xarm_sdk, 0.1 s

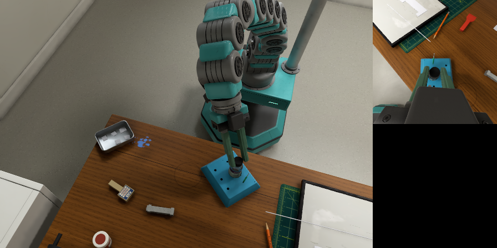R 695 5 99, 44 40 -80, 67 -74 0, 26. Camera 1046 -21 774, -51 -16 -84, -31 95 1
arm.set_servo_cartesian([694.7, 5.0, 99.5, 179.9, -36.5, 42.2])
arm.set_gripper_position(271)

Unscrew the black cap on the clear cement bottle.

arm.set_servo_cartesian([697.0, 6.5, 91.1, 180.0, -35.9, 54.6])
arm.set_gripper_position(0)
